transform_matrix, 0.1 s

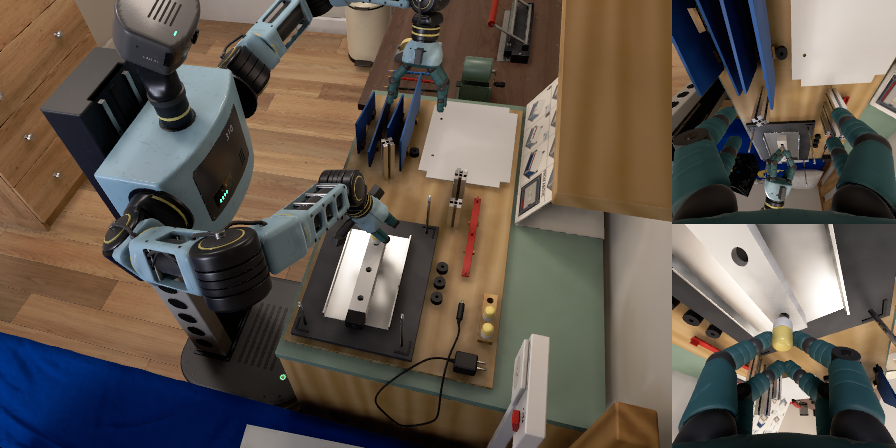R 424 36 896, 23 35 -91, -86 50 -2, 14, tips 19 -16 131, 19 14 131, -19 5 130, -19 -5 130. L 444 327 1005, -2 -36 -93, 100 -8 0, 100, tips 19 58 131, 19 -58 131, -19 -58 131, -19 58 131. Base. Camera 588 -615 1793, -23 56 -79, 96 27 -9
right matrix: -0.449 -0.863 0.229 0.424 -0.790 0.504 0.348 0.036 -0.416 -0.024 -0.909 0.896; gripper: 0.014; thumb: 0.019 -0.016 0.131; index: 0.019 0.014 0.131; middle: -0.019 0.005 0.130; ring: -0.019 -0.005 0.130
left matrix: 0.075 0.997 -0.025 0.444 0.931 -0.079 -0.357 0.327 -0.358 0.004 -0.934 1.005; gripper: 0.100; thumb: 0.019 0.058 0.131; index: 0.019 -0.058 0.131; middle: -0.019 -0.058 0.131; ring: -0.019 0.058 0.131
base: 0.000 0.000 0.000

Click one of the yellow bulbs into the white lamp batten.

right matrix: -0.449 -0.864 0.229 0.424 -0.791 0.504 0.348 0.036 -0.416 -0.024 -0.909 0.894; gripper: 0.000; thumb: 0.019 -0.004 0.126; index: 0.019 -0.004 0.123; middle: -0.019 -0.010 0.122; ring: -0.019 0.010 0.122
left matrix: 0.075 0.997 -0.025 0.445 0.930 -0.079 -0.358 0.327 -0.359 0.004 -0.933 1.005
